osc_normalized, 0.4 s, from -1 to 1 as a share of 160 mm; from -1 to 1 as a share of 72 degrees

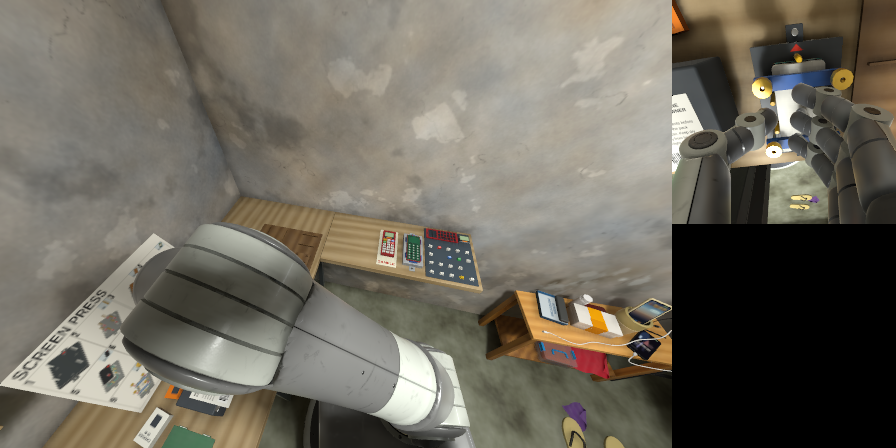R 262 462 109, 3 -1 -100, 90 -42 3, 13, tips 0 -19 176, 30 16 178, 0 17 178, -30 16 178. Base. Camera 19 153 831, 67 -3 -74, -5 -100 0

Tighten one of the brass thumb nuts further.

[0.102, -0.192, 0.012, 0.004, -0.002, 0.622, 0.84, 0.000, 0.000, 0.000, 0.000, 0.000, 0.000, 0.000, 0.000, 0.000, 0.000, 0.000, 0.000, 0.000, 0.000, 0.000]
